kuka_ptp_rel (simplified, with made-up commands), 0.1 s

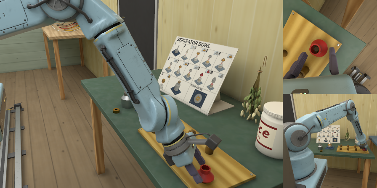R joints 33 67 -5 81 46 -3 146, 618 -424 33, 40 -40 -82, -70 -71 1, 63. Torso joints 482. Base. Camera 287 -787 449, 40 83 -38, 90 -43 0

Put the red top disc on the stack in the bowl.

PTP_REL {A1 -0.80, A2 0.41, A3 -1.08, A4 -0.90, A5 0.35, A6 0.98, A7 0.09}
